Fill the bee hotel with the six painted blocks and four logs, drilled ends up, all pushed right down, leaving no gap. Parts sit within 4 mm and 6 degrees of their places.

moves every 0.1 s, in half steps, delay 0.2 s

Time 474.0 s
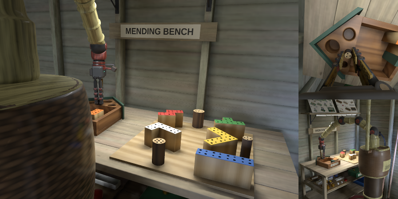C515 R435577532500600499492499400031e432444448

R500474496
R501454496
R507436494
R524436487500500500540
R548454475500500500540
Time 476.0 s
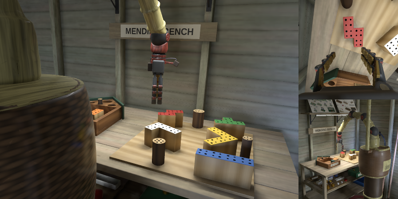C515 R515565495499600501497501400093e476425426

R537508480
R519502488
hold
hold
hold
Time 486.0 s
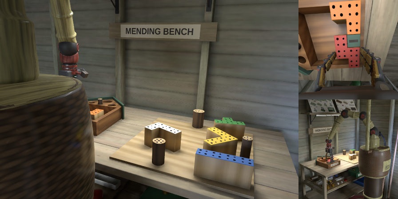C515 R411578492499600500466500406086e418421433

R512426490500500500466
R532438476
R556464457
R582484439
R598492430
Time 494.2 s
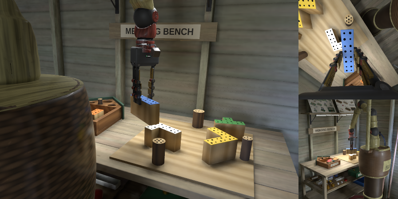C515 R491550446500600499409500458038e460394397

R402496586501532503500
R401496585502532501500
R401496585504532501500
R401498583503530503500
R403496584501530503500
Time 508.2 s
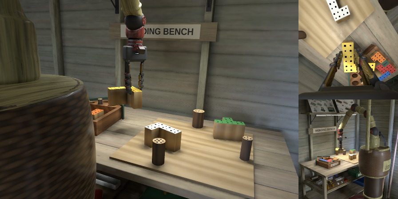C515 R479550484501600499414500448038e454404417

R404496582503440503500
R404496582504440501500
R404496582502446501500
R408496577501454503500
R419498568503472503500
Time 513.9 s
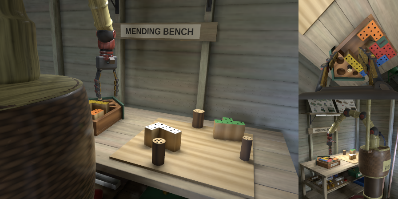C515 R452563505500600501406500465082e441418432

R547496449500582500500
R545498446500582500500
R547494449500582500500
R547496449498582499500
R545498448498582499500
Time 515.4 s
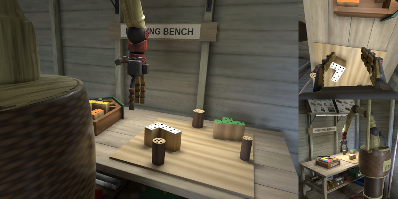C515 R490563465499600501539500592092e464407412

R565512428500552500500
R559516432499528497500
R547516447499510497500
R530510464
R515504482
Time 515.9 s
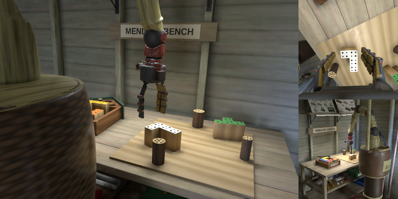C515 R506567448499600501573500569092e474408405

R503500491
hold
hold
R498496499500500500500
hold
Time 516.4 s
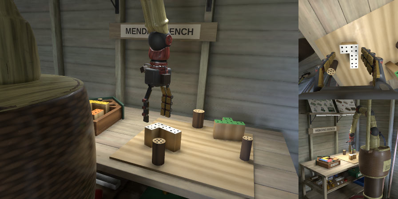C515 R508568445500600501572500569092e476408404

hold
hold
hold
R498498499
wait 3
R498510499
R499524502501500498500
R499536502
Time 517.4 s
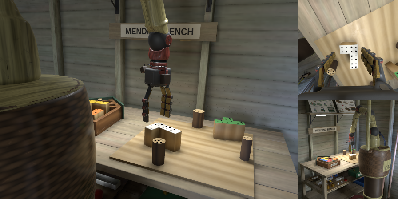C515 R508568446500600501572500569092e476409405

R499536502
R499534497
R499524497
R499512497
hold
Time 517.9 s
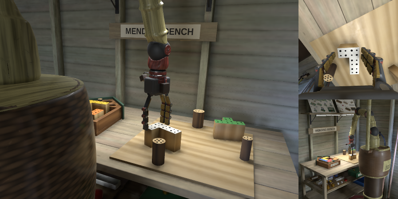C515 R508578446500600501572500569092e479416409

hold
R499496497501500498476
hold
R498496499500500500500
hold
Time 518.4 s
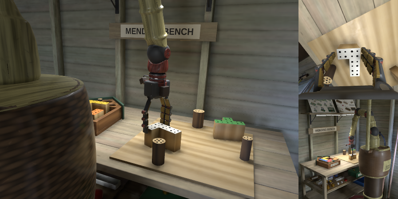C515 R508579446501600501572499569092e479416409

hold
R499498497
hold
hold
hold
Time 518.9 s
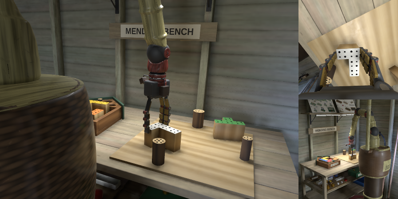C515 R508579446501600501572499569078e479416409

hold
R499484497
R499466497
R502432501
R499408497
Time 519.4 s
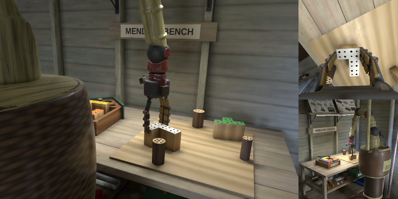C515 R508578446500600501572499569078e478414408

R498400499500498500500
R495408502500492500500
R488428515500476500500
R480450525498454499500
R470472536498434499500
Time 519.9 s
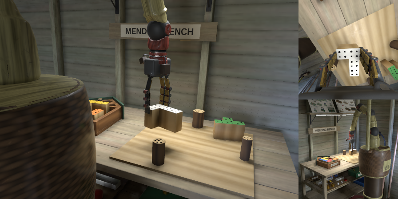C515 R507556446501600502569498572078e470399399

R463486544500422500500
R459494542499418502500
R459494540502418501500
R459494540502416501500
R461496541502416501500
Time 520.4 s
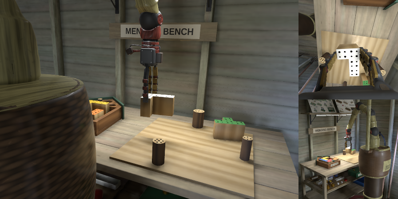C515 R498551457500600500510500600078e464398403

R463496544500416500500
R461496543500416500500
R461496543502416501500
R460498539502416501500
R462496539502416501500
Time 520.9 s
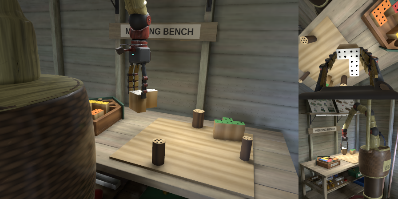C515 R488551469500600500436500577078e458400410

R463494542502416501500
R461496541502416501500
R461496541502416501500
R461496543502416501500
R463496542502416501500
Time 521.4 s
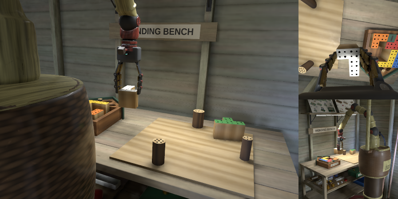C515 R476551481499600500400499508078e453403416

R463496542502416501500
R461494541502418501500
R461496541502418501500
R461496543502418501500
R457496546502428501500
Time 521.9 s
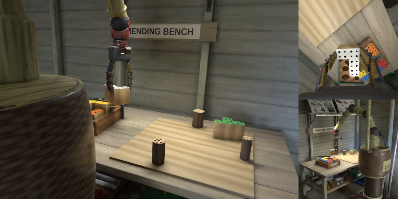C515 R466551493500600500424500435078e447407422

R454496549502444501500
R453498551502466501500
R457504546502486501500
R471510532
R487516512
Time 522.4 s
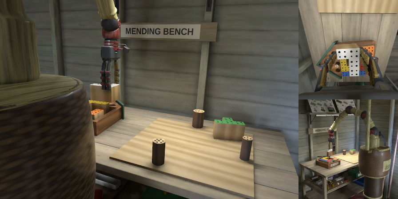C515 R453552507500600500466500406078e441413430

R498510499
R501500496
hold
R500494496499500502500
hold
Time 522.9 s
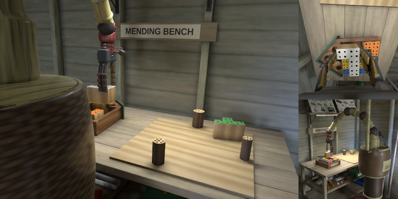C515 R450555510500600501466500406078e440415432

R501496498
hold
hold
R504494495
hold
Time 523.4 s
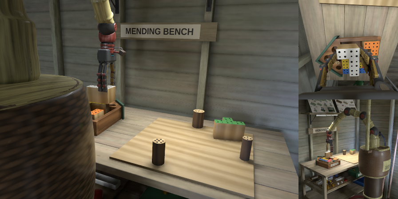C515 R450555510499600500466500406078e440415432

hold
hold
R501502498
R501510498
R501516496
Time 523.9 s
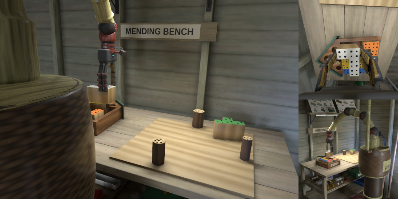C515 R451555510499600500466500406078e440416432

R501516496500500500500
R501516496
R501518498
R501522498
R501526498
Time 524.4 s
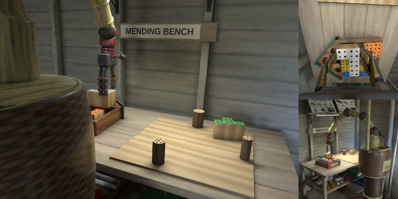C515 R451561510499600500466500406078e440419434

R501532496
R500538496
R500542496
R501540498
R501534496
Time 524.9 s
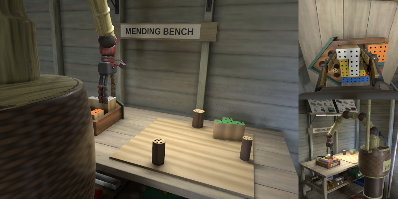C515 R451572510499600500466500406078e441426438

R501522496
hold
R501496496
hold
hold
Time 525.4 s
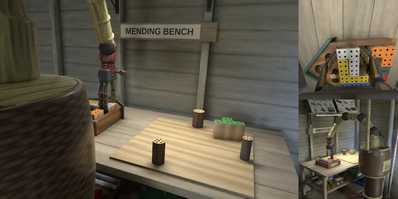C515 R451578510499600500466500406078e441430439

R501498496501498498510
R501498496501498498509
R501498496500500500500
hold
hold
hold
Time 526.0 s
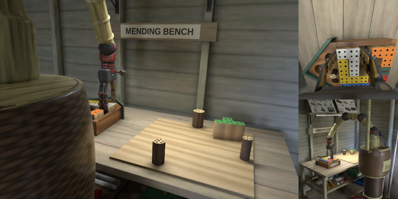C515 R451578510500600500466500406082e441431440

R499488497
R499476497
R503454497
R506434496
R523432489500500500506
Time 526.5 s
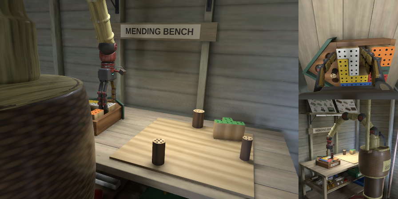C515 R451575510500600500466500406087e441427438

R547450481500498500500
R576472473
R602488467500496500500
R614496463500494500500
R618498458500494500500
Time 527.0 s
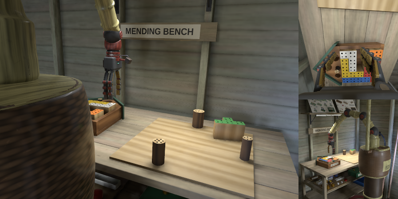C515 R463563506500600500468500405091e449419432

R618496458500496500500
R618496458498496499500
R617496460499496497500
R617498460501494498500
R619496461
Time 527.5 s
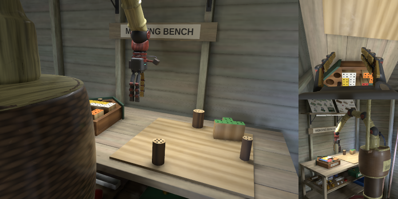C515 R495563496499600500472500404093e466420427

R620496459501496498500
R620498459501494498500
R618498458
R619496461501496498500
R617496460501496498500
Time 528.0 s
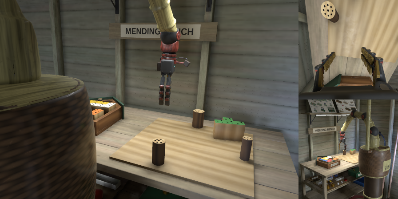C515 R527563486499600501477500403093e484425420

R615498459501494498500
R614498461
R614502461499496497500
R614506461
R605512464501498498500
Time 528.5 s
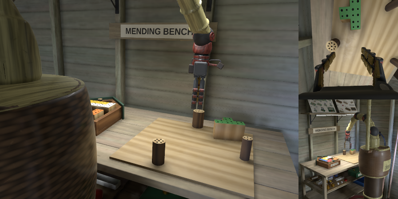C515 R560563476499600501481501402093e500435414

R588516470
R564514477
R540508485
R517500494
R501498496
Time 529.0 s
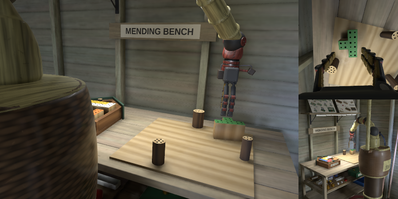C515 R584568468499600501483501402093e512448410

hold
hold
R498496499
R498502499
R498512499498500499500
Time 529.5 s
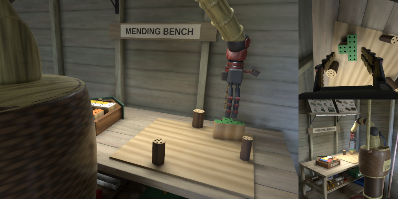C515 R586568468500600501483501402093e512449410

R498522499
R497530501499500497500
R496530500
R496524499
R498512499
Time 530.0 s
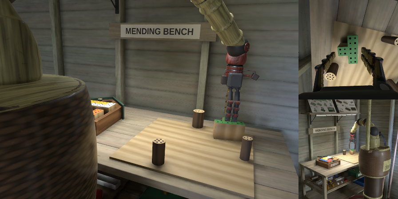C515 R586574468500600499483500402093e513454411

hold
hold
R496494499500500500476
hold
hold
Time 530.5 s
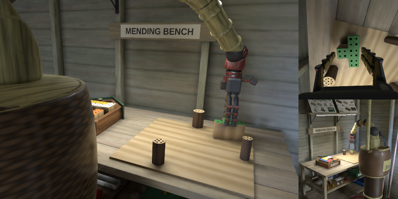C515 R586577468501600500483500402093e513456412

hold
R497496497
hold
hold
hold
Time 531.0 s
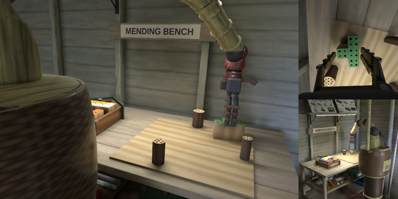C515 R586578468500600500483500402081e513456412

hold
hold
hold
hold
hold
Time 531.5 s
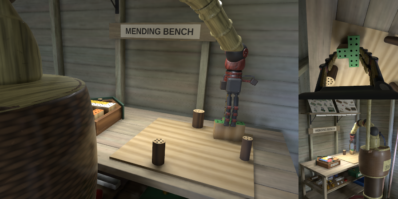C515 R586577468500600500483500402078e513456412

hold
R492496499
hold
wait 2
R494480498
R494462498
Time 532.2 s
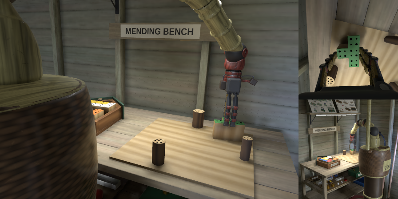C515 R586577468500600499483500402078e513456412

R497426501
R496400499
R496390500500502500500
R487400500500508500500
R466426505500522500500
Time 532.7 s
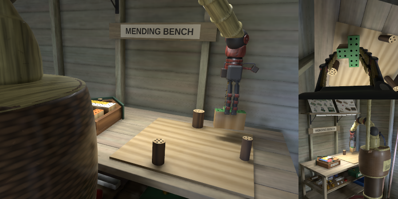C515 R585559468501600500482500402078e510442410

R439454509500540500500
R409478515497558501500
R391488519497572501500
R380494520498582499500
R376494518500586500500
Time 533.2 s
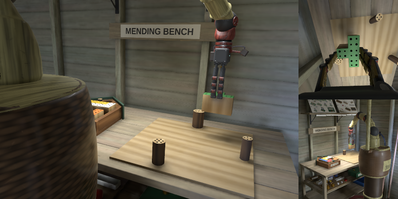C515 R567549471501600499443500418078e499426410

R374494518499586502500
R375496520499584502500
R375496520499586502500
R375496520499586502500
R375496520499586502500
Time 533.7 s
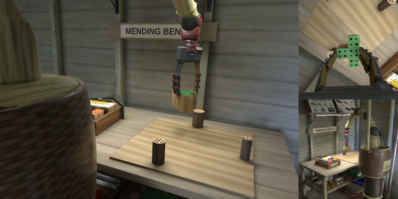C515 R534549477501600499401500484078e482414413

R375496520501586503500
R373496519501586503500
R375494520499586502500
R375496520499586502500
R377496521501586503500
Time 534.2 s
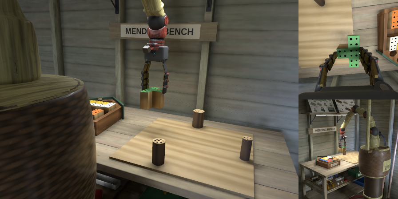C515 R500549482500600500420500560078e465407416

R377496521502586501500
R378496519501586503500
R378496519501586503500
R380496520501584503500
R384496519502576501500
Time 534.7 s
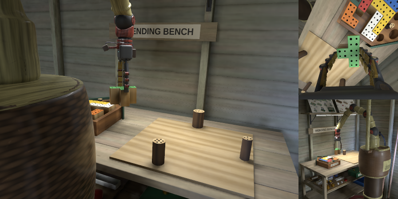C515 R467550488500600501488499599078e448403418

R391496517502562501500
R403498515501538503500
R419502513501516503500
R449512507
R478516502
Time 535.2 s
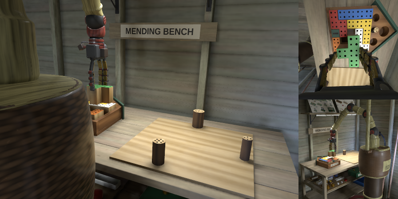C515 R438550493500600501534499594078e433403421

R496510499
hold
R501494496500500500500
hold
R501498498
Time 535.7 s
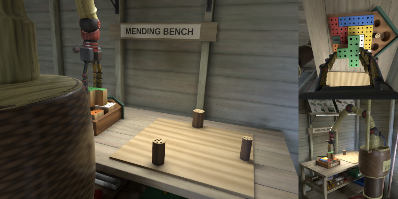C515 R435553493499600501534499594078e432405422

R503502499
R503508499503500499500
R503512499
R501514498
R501514498
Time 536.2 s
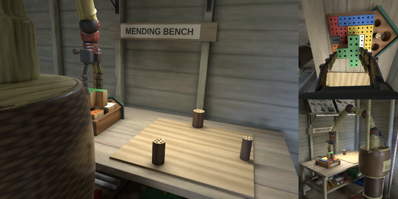C515 R435556494500600502534498594078e432407424

R501516496
R501520496
R498528495
R500528496
R500528496
